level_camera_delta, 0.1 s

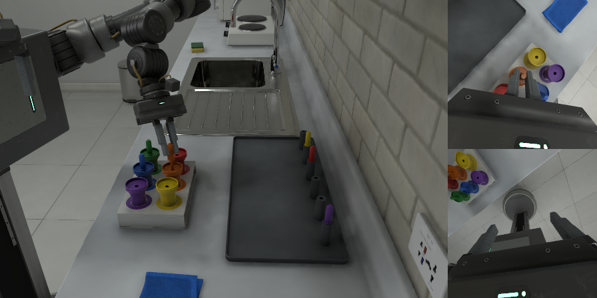R -388 264 650, 0 100 0, -40 0 -92, 110. L -133 462 821, 24 85 -47, -89 0 -45, 13. Base. Camera 606, -1 49 87, 100 2 0

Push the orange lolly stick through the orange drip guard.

R501500500 L500524500500500500497 B500500500
